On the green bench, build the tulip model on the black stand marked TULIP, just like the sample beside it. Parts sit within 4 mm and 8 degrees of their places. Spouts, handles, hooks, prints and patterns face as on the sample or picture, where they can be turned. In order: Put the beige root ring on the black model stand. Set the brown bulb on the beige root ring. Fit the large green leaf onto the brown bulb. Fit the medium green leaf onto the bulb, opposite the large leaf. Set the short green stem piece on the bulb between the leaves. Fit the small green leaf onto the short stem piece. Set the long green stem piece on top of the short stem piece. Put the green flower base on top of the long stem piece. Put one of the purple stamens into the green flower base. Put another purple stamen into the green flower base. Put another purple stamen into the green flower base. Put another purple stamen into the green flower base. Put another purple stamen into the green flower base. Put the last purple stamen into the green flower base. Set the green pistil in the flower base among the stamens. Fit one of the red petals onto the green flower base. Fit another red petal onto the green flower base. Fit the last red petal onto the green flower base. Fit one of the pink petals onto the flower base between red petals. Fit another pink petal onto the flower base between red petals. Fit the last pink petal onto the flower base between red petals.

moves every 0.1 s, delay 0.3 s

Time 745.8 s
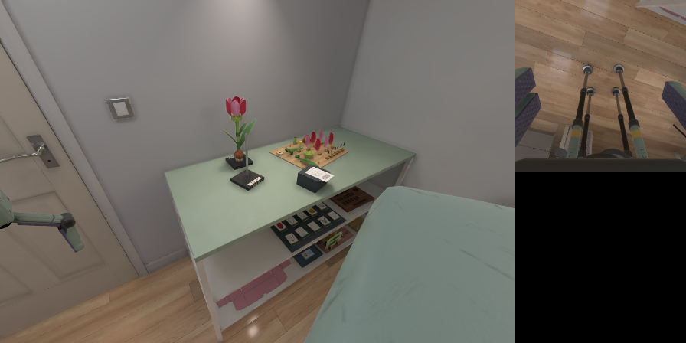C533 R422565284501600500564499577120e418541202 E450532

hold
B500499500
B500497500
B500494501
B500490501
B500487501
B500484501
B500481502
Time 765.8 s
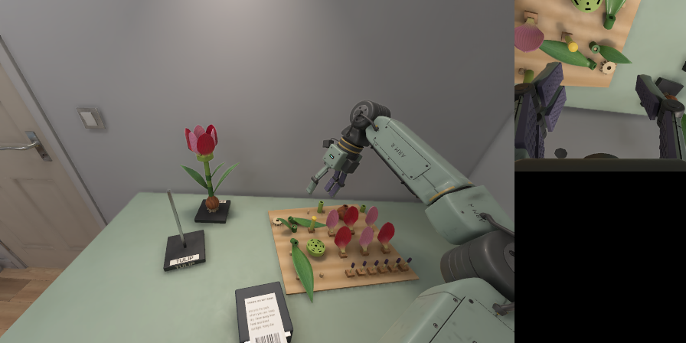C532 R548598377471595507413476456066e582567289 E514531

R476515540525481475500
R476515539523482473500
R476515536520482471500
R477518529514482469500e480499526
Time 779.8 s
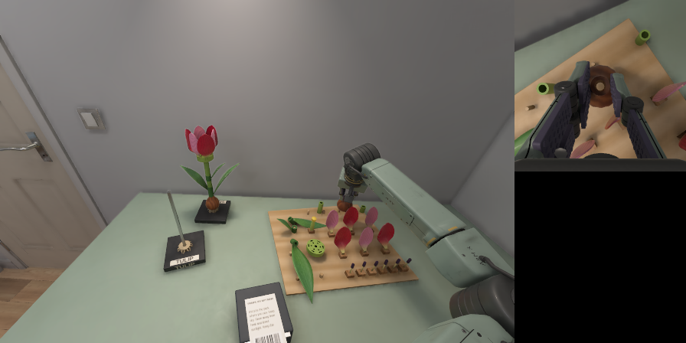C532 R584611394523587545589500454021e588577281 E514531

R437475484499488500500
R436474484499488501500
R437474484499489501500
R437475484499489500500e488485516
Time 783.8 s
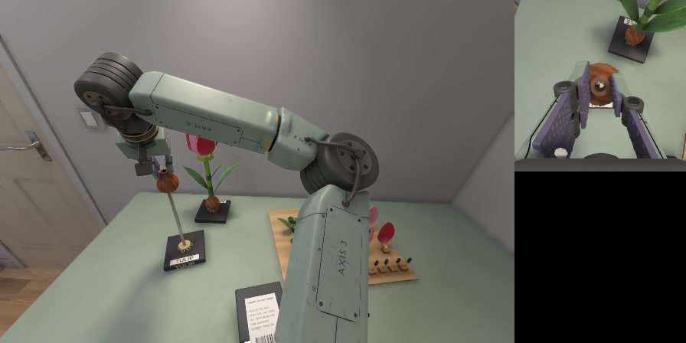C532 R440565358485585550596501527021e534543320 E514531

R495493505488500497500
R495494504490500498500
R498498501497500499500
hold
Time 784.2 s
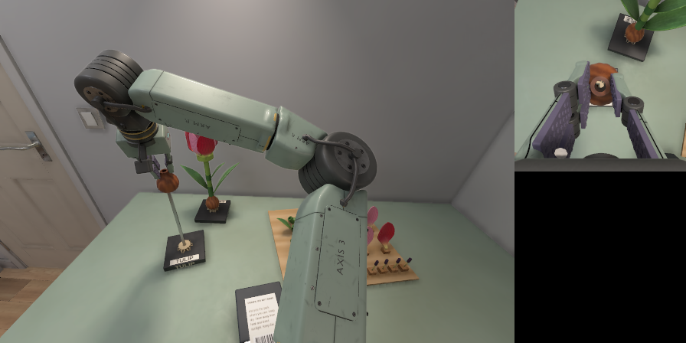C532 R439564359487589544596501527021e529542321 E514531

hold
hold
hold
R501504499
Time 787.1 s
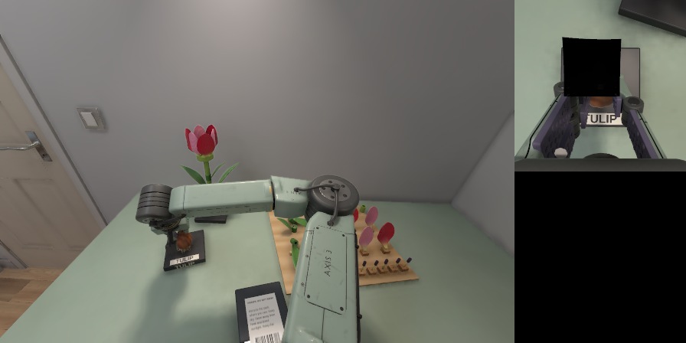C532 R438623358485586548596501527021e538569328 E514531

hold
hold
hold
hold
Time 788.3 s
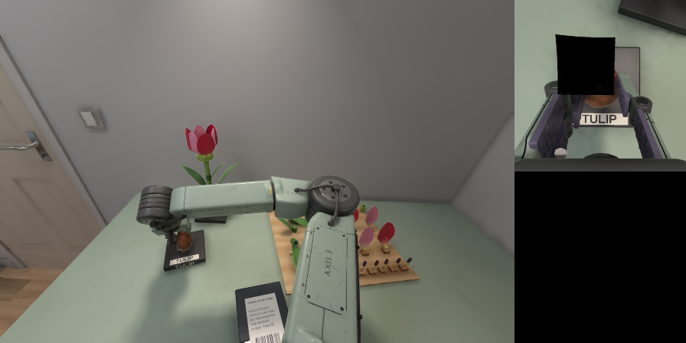C532 R439623358485586548596501527033e539569327 E514531

R506471481
R511470467499500499500
R519482460497500499497
R538495472492500499500e535504483
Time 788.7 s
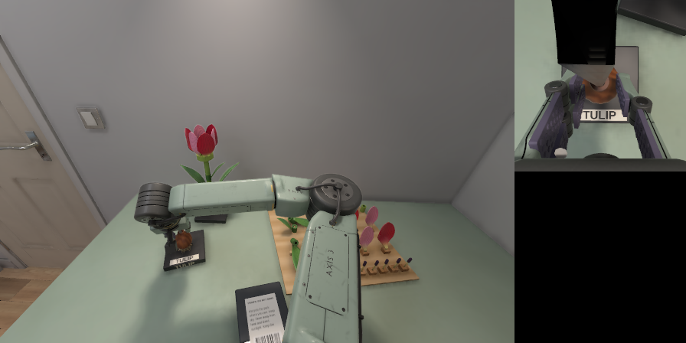C532 R439619355485586548596502527033e539568327 E514531

R556506490487500498500e552518475
R566513505484500498500e557525468
R566515514483500498500e550527467
R565516519483500498500
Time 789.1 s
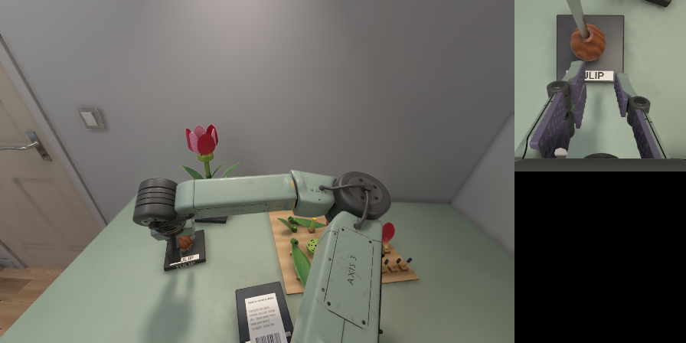C532 R451612343486589542596502527030e547563322 E514531

R563515519483500498500
R565516520483500498500
R563515519484500498500
R563515519484500497500
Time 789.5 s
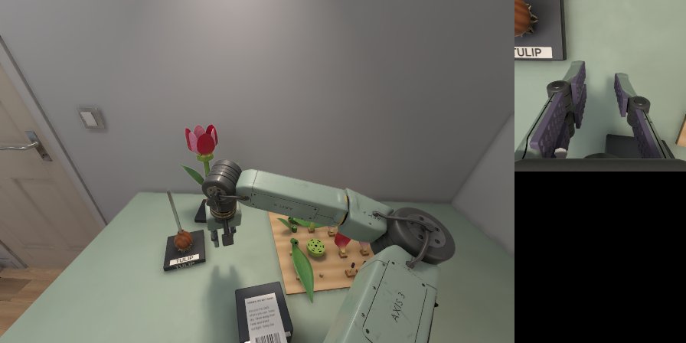C532 R479619349488597520596506527030e568574308 E514531

R564514520484500497500
R562514520485499497500e503493495
R562514520485500498500e499489500
R553511517487500498500e496492504
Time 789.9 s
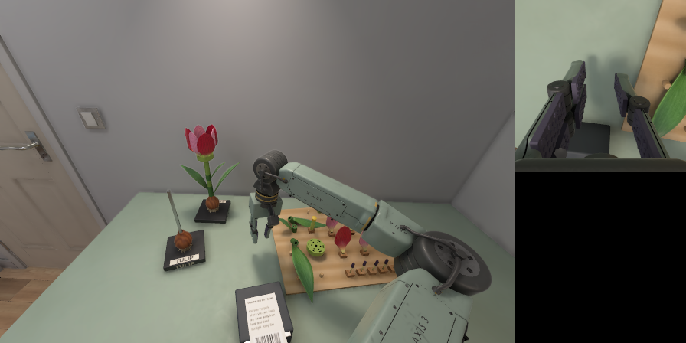C532 R506625357490599496596510525030e577580299 E514531

R542509513490500498500e494493507
R523505507495500498500e495494506
R508502503499500498500
hold
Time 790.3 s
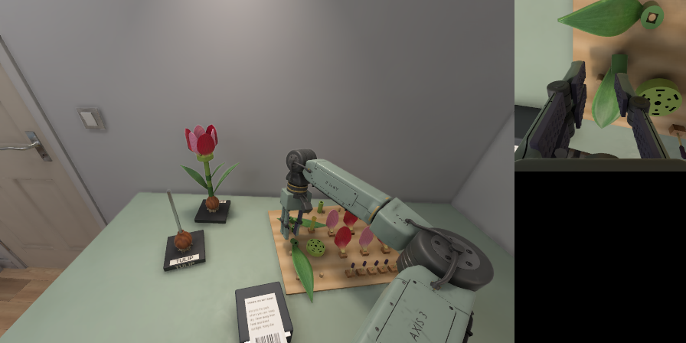C532 R531630365492596475596514523030e577578299 E514531

R499500500
R499502500
R498511498501500498500
R497520496502499498500
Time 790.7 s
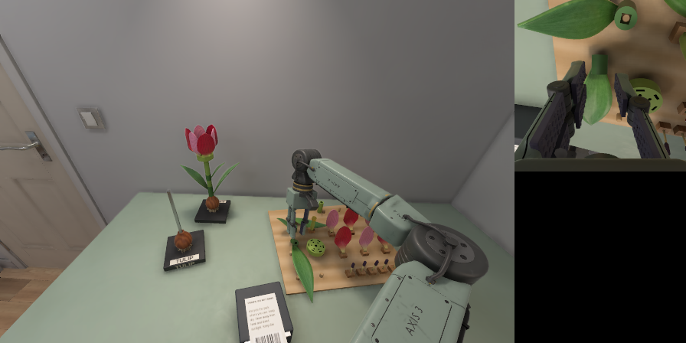C532 R535631366493596472597513523030e576576300 E514531

R498520495
R499516496
R499508498
hold
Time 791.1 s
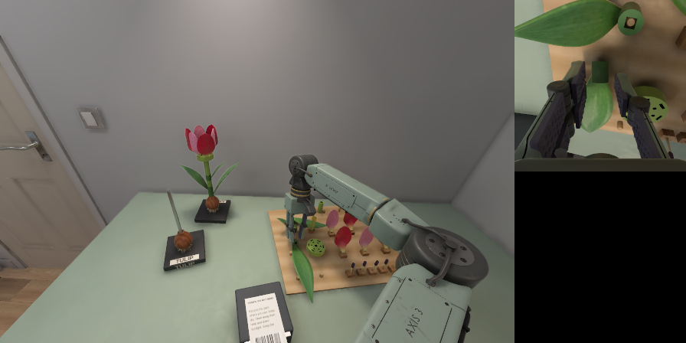C532 R534637365496596474597511524030e576578300 E514531

hold
R500500500500500499481
hold
hold
hold
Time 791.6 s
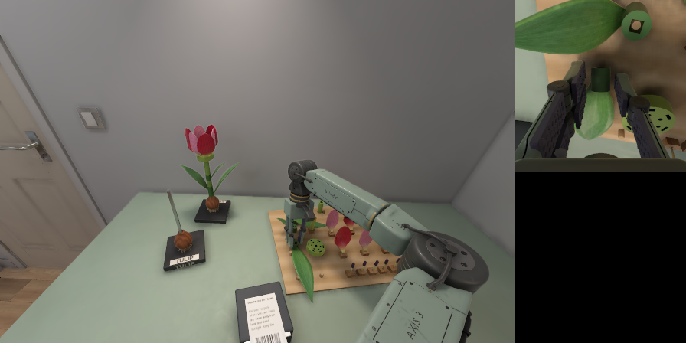C532 R534640364496596474597511524030e577580299 E514531

hold
hold
hold
hold
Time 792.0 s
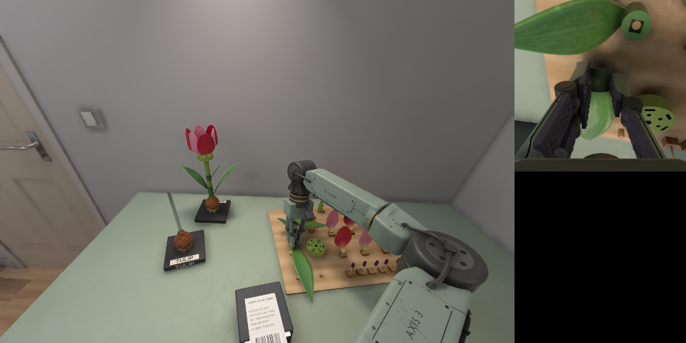C532 R533640364496596474597510524020e577580299 E514531

hold
hold
R500487500
R499472500500501501500
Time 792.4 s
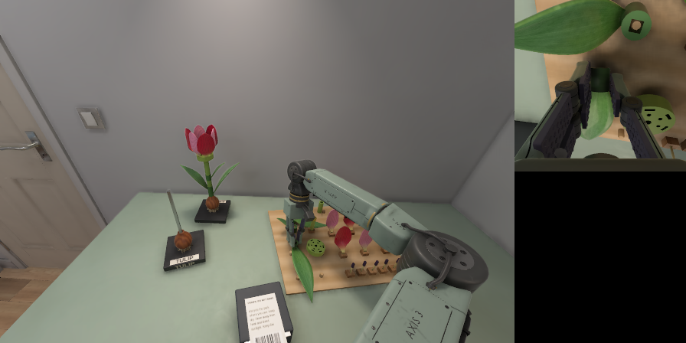C532 R533640364496596474597510524019e577580299 E514531

R495457500499503502500
R487451499498507503500e493470503
R468454499495514506500e489467505
R450457498492522510500e487477509
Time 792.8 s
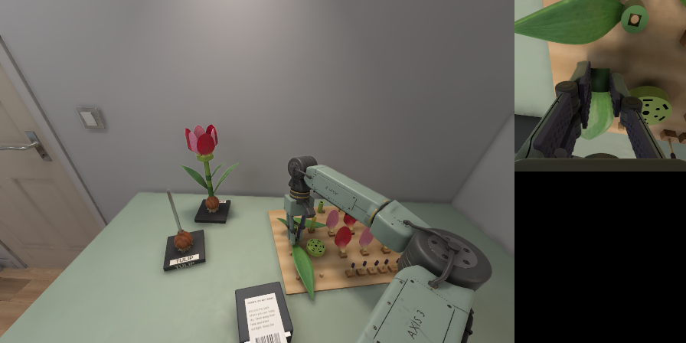C532 R533634364496597474597510523019e577577299 E514531

R440463498489526512500e486491514
R437467498487527513500e488498513
R436469498485527513500e487500515
R436469497483526512500e488501513
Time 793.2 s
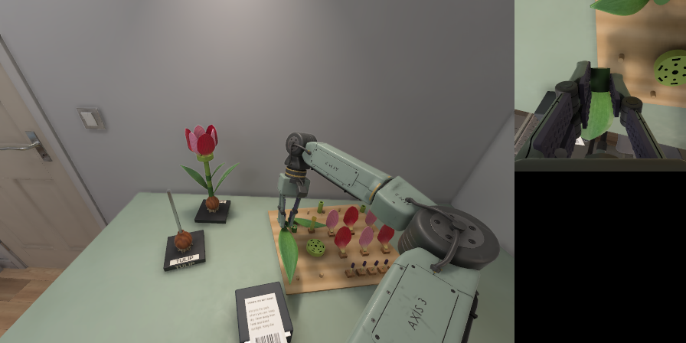C532 R518613363478593470598522497019e572565303 E514531

R435469497480525512500e486502515
R435470498479524511500e487508515
R434470498477523511500
R435469497475521511500
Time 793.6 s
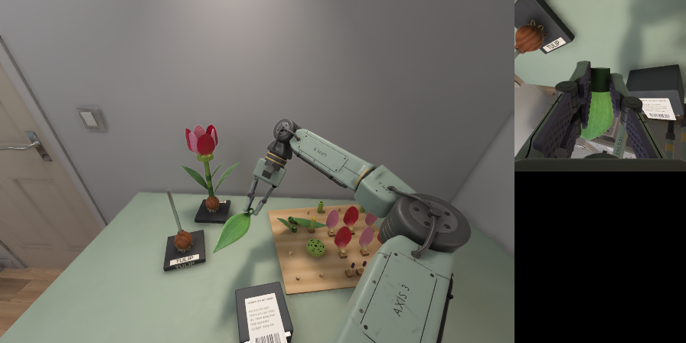C532 R494601362454581464586531460019e567565307 E514531

R435469497474519511500
R437470498474517511500e483508515
R447474499477513509500e485506512
R458479499480510507500e487506510
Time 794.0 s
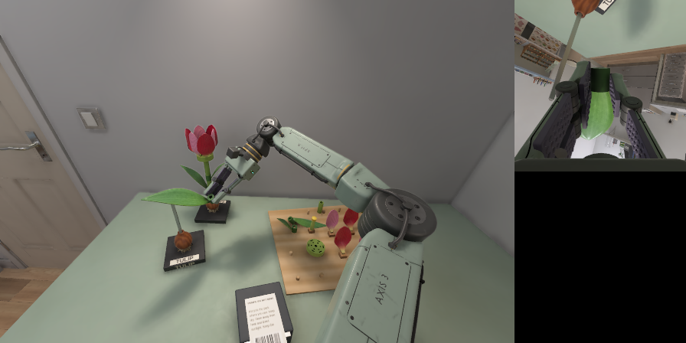C532 R463586361428556459560521423019e559568316 E514531

R476489500488506504500
R492498500
R499500500500501501500
hold
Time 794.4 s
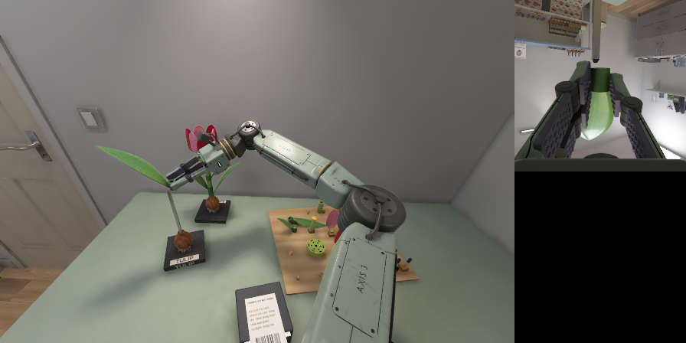C532 R444576361417536458545501411019e554569319 E514531

hold
hold
hold
R501506500
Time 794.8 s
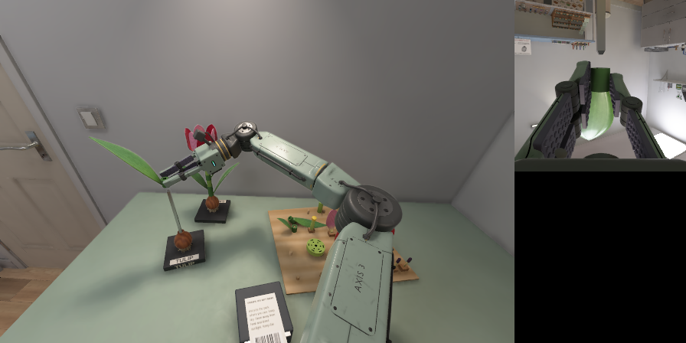C532 R441575360415533459543499410019e554570320 E514531

R501511500501500501500
R501512500
R500511500
R500517499
R500525499
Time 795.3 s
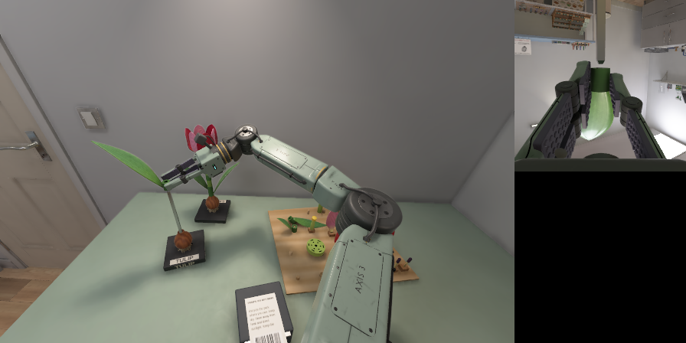C532 R442578360415533459543500410019e554571320 E514531

R500534500e503515500
R500538500e503516500
R500539500e503517499
R501541500
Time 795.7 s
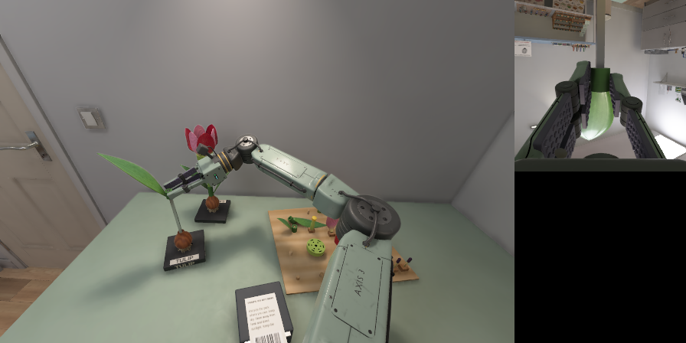C532 R442586360415533459543500410019e555576320 E514531

R501541500
R501538500
R500537500
R500533500
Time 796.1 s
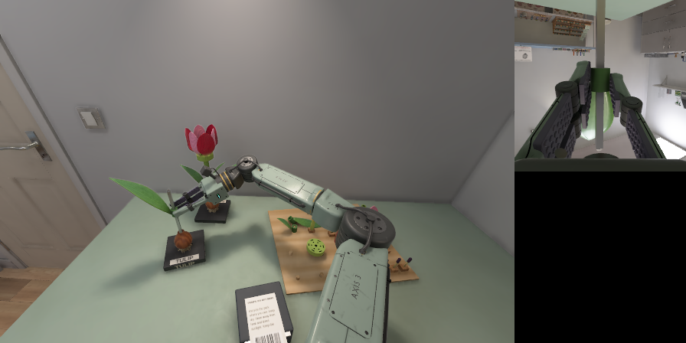C532 R442603360415532459543500410019e556584319 E514531

R500523500
R500514500
hold
R500502500
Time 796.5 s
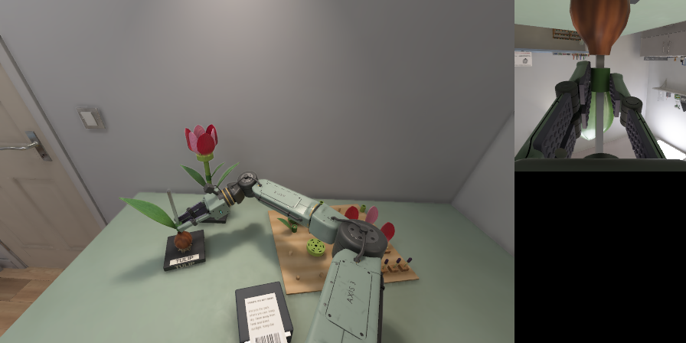C532 R442618360415532459543500410019e556593319 E514531

hold
hold
R500502500500500499510
R500502500500500499507
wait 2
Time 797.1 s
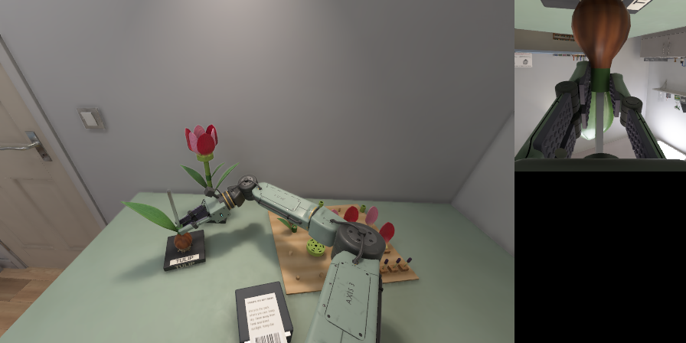C532 R442621360415532459543500410019e556595319 E514531

hold
hold
hold
R516493507e505495497
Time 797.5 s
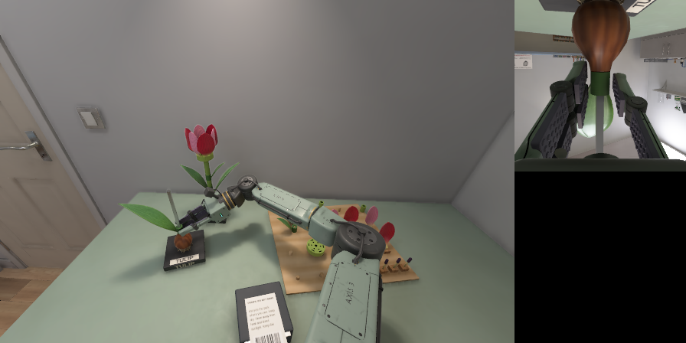C532 R442621360415533459543500410026e556595319 E514531

R533488515e509491494
R546490519500501499500e513488492
R552495518500501496500e515489489
R560498519500502494500e515489489
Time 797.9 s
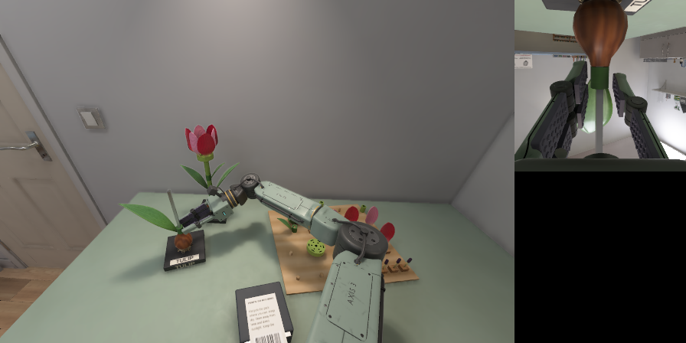C532 R449619363415533459543500410026e558593318 E514531

R565499520500503492500e513485490
R567503520499504489500e512484491
R568504520499505487500e508480494
R567505520500506485500e506479494
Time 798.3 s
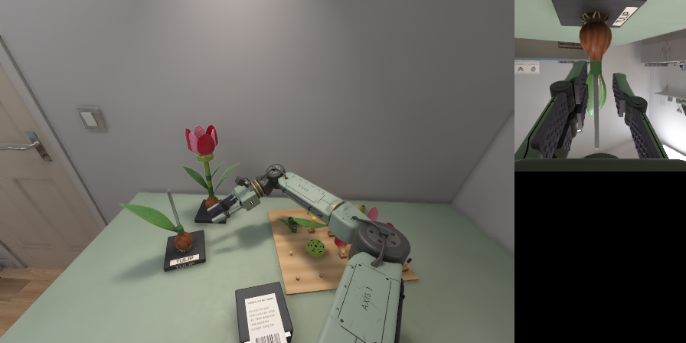C532 R470617370416538462541498409026e563589315 E514531

R567506520500507483500e503479496
R568507520500509482500e502479496
R569508521501510481500
R568510521501510481500
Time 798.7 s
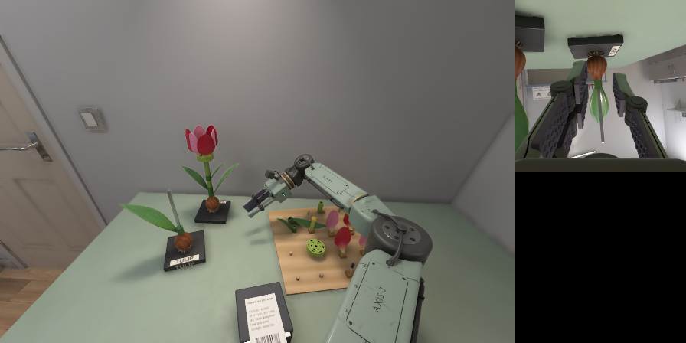C532 R499619379422554468532490406026e567582311 E514531

R564513520502511483500
R552519516502510486500
R538522511502507489500
R519516506501503494500
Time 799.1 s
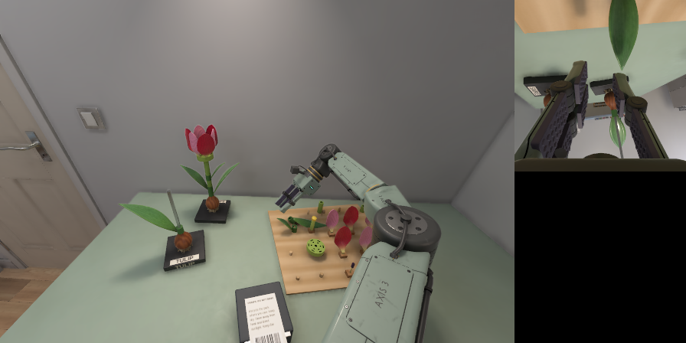C532 R531624389436575481511485402026e567574310 E514531

R505506503500501497500
hold
hold
R494509499502501501500
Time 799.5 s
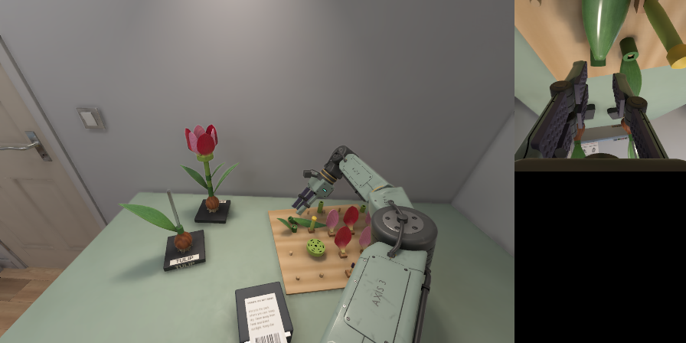C532 R542630392443581486503485401026e566575310 E514531

R488517498504502502500
R487519497504501502500e512504487
R488516497e506502493
R490513498501501500500
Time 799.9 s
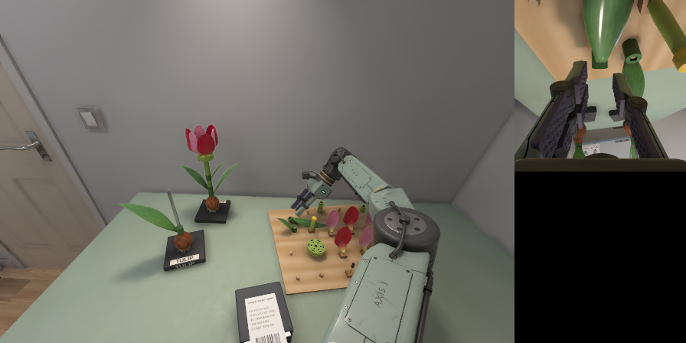C532 R539633391442581489502488401026e569576308 E514531

R492510498
R497506499
hold
R500500500
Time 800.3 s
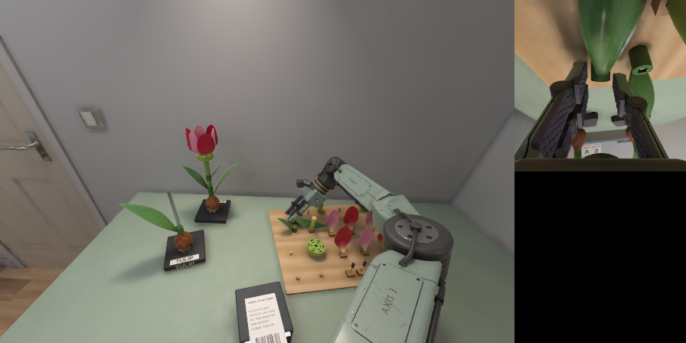C532 R535639390441581491501490401026e571577306 E514531

hold
R500500500500500500485
R500500500
hold
hold
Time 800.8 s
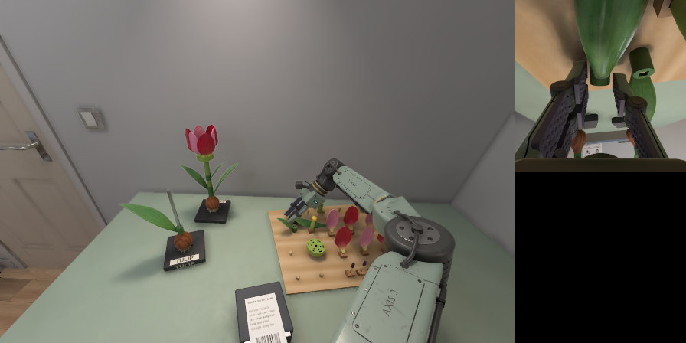C532 R534639390441581491501490401026e571577306 E514531

hold
hold
hold
hold
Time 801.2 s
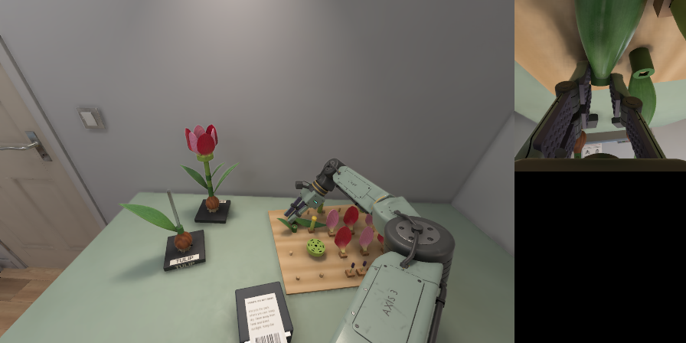C532 R534639390441581491501490401019e571577306 E514531

hold
hold
R500487500
R500472500
R500456500499500500500
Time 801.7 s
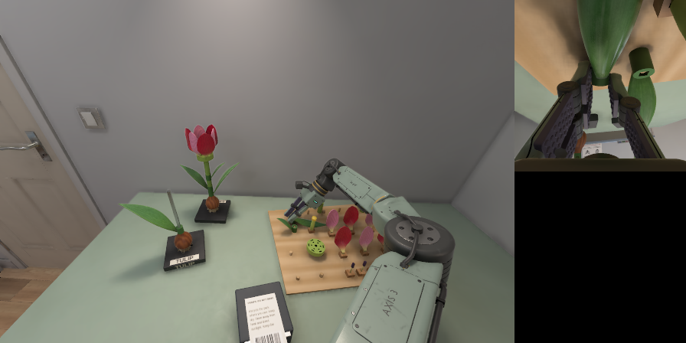C532 R534639390441581491501490401016e571577306 E514531

R499448500498501501500
R499440501497502501500
R497436500495504502500e488471503
R487434496489509504500
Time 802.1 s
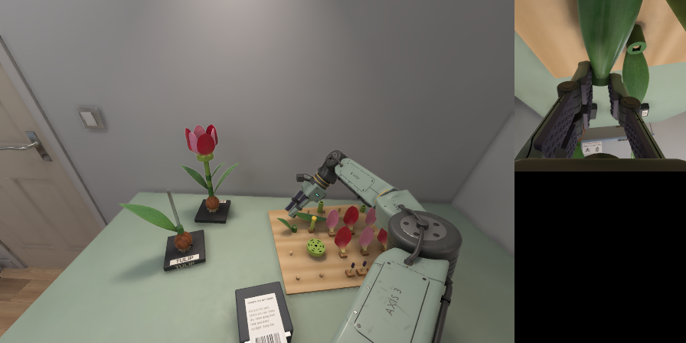C532 R534629390441581491501490401016e571572305 E514531

R476441492482515506500
R466454490475519507500
R460467488470521508500
R457479486467521508500e496494500
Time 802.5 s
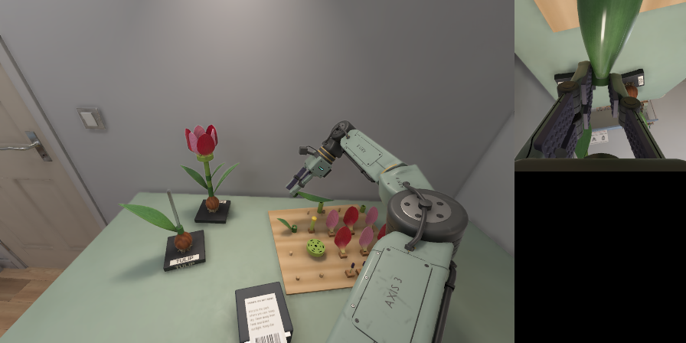C532 R532602390438578489494481402016e567561306 E514531

R457486486466521507500
R458492486466519506500
R457494486465517506500
R458495486464515505500
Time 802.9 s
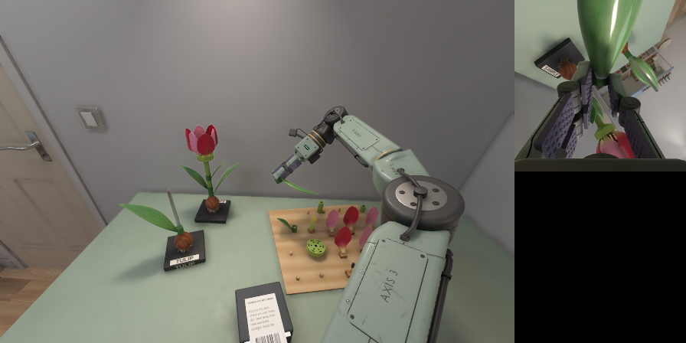C532 R516586384426564479471442424016e564555307 E514531

R457495486463514504500e502507502
R457495486463512503500e501508504
R457495486462510503500e499505504
R458495487461508502500
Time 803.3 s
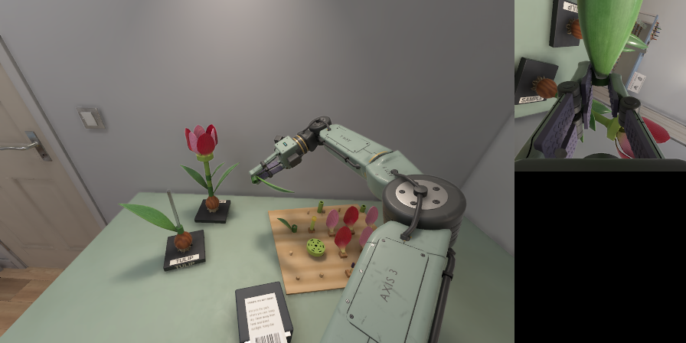C532 R498583378415545471463412471016e564555307 E514531

R457495486460507501500
R457495486460505501500
R458494486461503501500e492503508
R458495486460501501500e489502510
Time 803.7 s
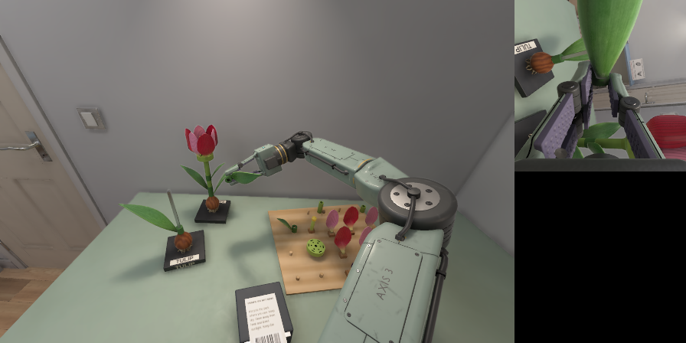C532 R480580373409523465466410528016e563558308 E514531

R458496487461499500500e488505512
R459498487462496500500e487509513
R459500487462495501500e485512515
R466508489467494500500
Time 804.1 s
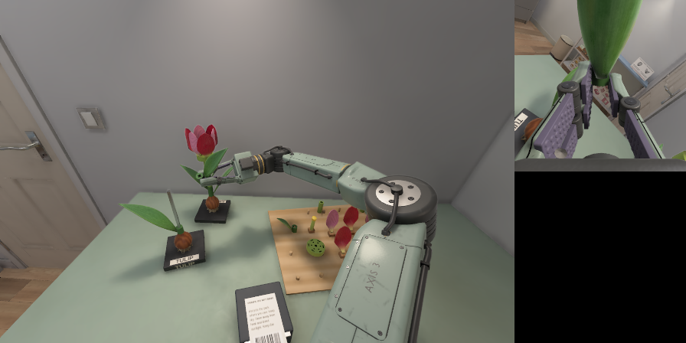C532 R461578366408500462469441575016e560559312 E514531

R474513491474494500500
R487510495486497500500
hold
R500500500500500500500
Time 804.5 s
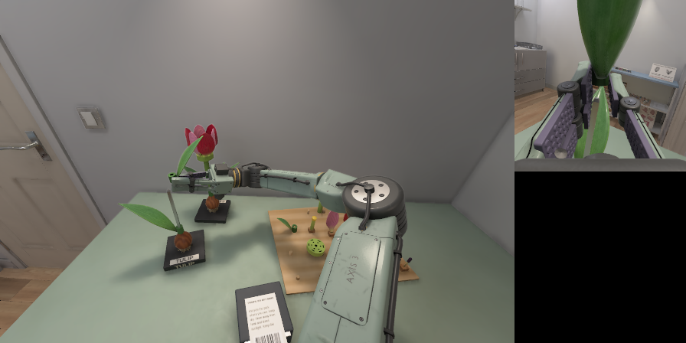C532 R443579361411477461461493592016e552566320 E514531

R500500500500500500500
R500500500500501500500
R500500499501505499500
R500501499501510498500
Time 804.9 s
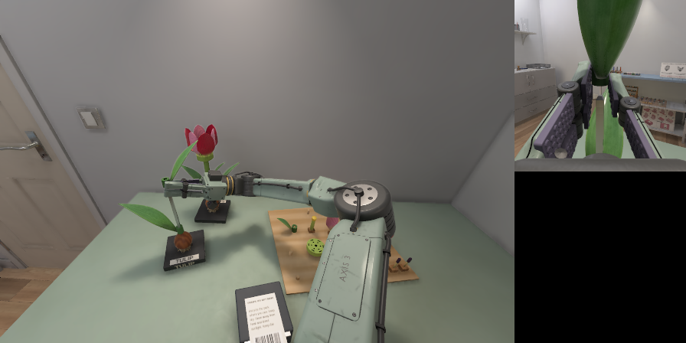C532 R441581360412473461460500592016e552567320 E514531

R500502499501512498500
R501502499500512499500e517495486
R501501499500512500500
R500501499500512501500
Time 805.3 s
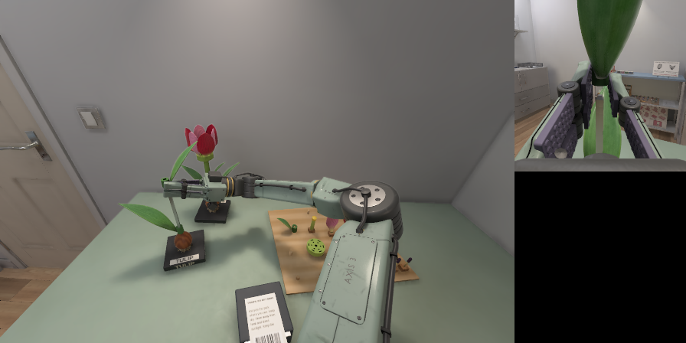C532 R441581360409475468467500594016e556566317 E514531

R500501499500507501500
hold
hold
R500504500501501500500
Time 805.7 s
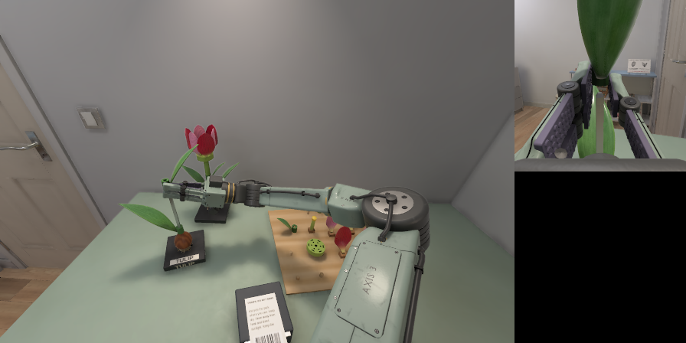C532 R441582359404475485484500599016e563566312 E514531

R500508500
R500511501500501499500
R500512501500500499510
R500516500500500500500e499508503
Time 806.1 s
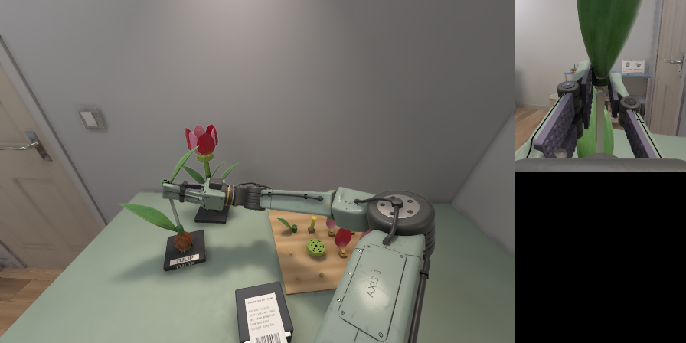C532 R441582359404474487487500599016e564567311 E514531

R500523500e498510504
R500524500
R500523500500500499500
R500522500500500495490
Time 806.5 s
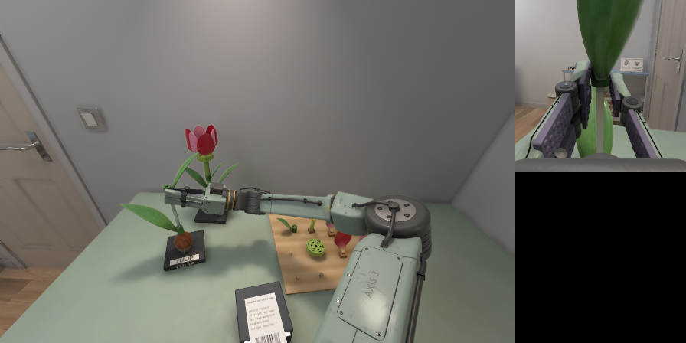C532 R441588359404475488487499599022e564570312 E514531

R501520500500500491500
R502519499500500489500
R502519499500499488500
R502520499500499488500e493479501
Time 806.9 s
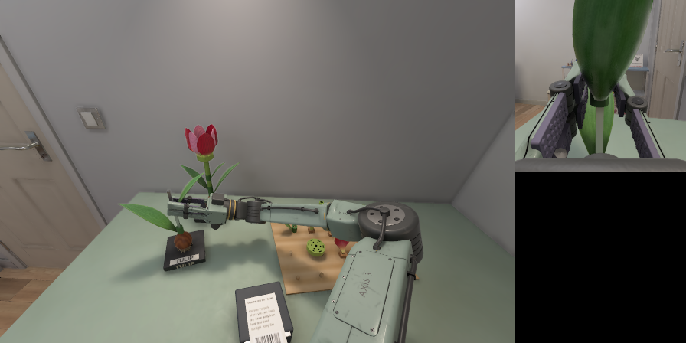C532 R441598359403477488487500599027e563574313 E514531

R501521499500500489500e493482501
R501521499
R501520499498500496500
R501514499
